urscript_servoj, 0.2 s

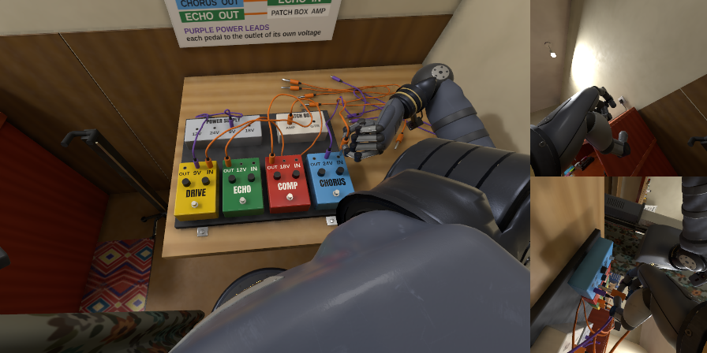R joints -33 42 47 110 129 -110 -154, 270 -361 110, 59 70 -41, -76 65 1, 2, tips 19 34 106, 18 57 108, 6 45 62, -10 43 55, -22 42 50. L joints -5 42 1 139 -10 -41 49, 522 285 227, 86 0 -51, -51 0 -86, 33, tips 16 -14 110, 15 -80 110, 6 -43 74, -10 -40 66, -21 -39 60. Torso joints 656. Base. Head -35 60. Camera 104 -38 529, 40 -28 -87, -58 -82 0
servoj([-0.5725, 0.7415, 0.8271, 1.9267, 2.2579, -1.9124, -2.6905]) # right
rq_move(250) # right
set_thumb([0.019, 0.034, 0.106]) # right
set_index([0.018, 0.057, 0.108]) # right
set_middle([0.006, 0.045, 0.062]) # right
set_ring([-0.010, 0.043, 0.055]) # right
set_little([-0.022, 0.042, 0.050]) # right
servoj([-0.0882, 0.7246, 0.0159, 2.4233, -0.1822, -0.7071, 0.8577]) # left
rq_move(167) # left
set_thumb([0.016, -0.014, 0.110]) # left
set_index([0.015, -0.080, 0.110]) # left
set_middle([0.006, -0.043, 0.074]) # left
set_ring([-0.010, -0.040, 0.066]) # left
set_little([-0.021, -0.039, 0.060]) # left
set_torso([0.656])
set_base([0.000, 0.000, 0.0000])
set_head([-0.6149, 1.0553])

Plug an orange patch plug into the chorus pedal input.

servoj([-0.5623, 0.7371, 0.8058, 1.9146, 2.2394, -1.9099, -2.7073]) # right
rq_move(255) # right
set_thumb([0.020, 0.043, 0.101]) # right
set_index([0.020, 0.047, 0.102]) # right
set_index([0.015, -0.081, 0.110]) # left
set_ring([-0.010, -0.040, 0.065]) # left
set_base([0.000, 0.000, 0.0002])
